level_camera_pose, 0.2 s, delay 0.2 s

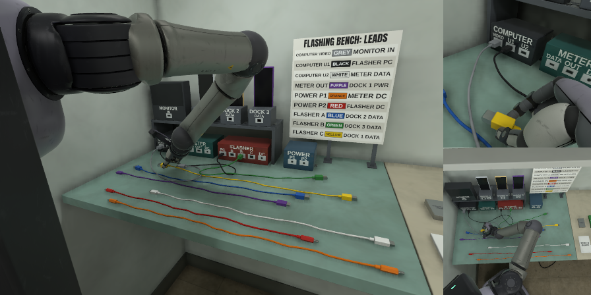R -208 326 794, -61 78 16, 25 0 97, 4, tips 13 28 104, 13 51 105, 5 38 53, -8 36 47. Base. Camera 362, -2 33 95, 100 5 0
R448581448439578516525500597004t500500500i500500500m500500500r500500500 B500500500

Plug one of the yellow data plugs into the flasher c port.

R451579451446578531549500587000t501507498i501493498r500499501
